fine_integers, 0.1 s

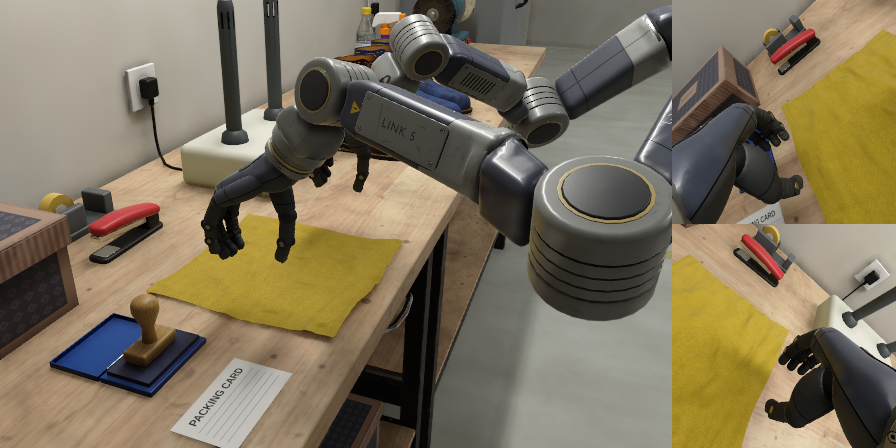R 581 63 103, 0 0 -100, 100 -2 0, 48, tips 15 16 124, 21 78 125, 4 78 126, -12 79 122, -28 81 109. L 592 302 101, 0 0 -100, -100 2 0, 48, tips 15 -16 124, 21 -79 125, 4 -79 125, -12 -79 122, -28 -81 109. Camera 238 908 466, 34 -83 -43, -93 -38 0
58094,6331,10291,22439,21971,-88,4772,1461,1560,12431,2099,7817,12505,405,7848,12581,-1244,7914,12172,-2751,8083,10921,59203,30164,10102,-21926,22447,-19,4797,1489,-1561,12420,2082,-7855,12490,424,-7860,12505,-1242,-7861,12172,-2792,-8095,10889

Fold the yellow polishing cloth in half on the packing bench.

58043,6582,8715,22439,21967,-53,4802,1462,1575,12400,2095,7835,12507,407,7866,12586,-1247,7896,12169,-2741,8112,10960,58470,28616,8706,-21938,22500,-8,4774,1494,-1564,12419,2079,-7862,12488,448,-7835,12501,-1239,-7880,12175,-2787,-8113,10887
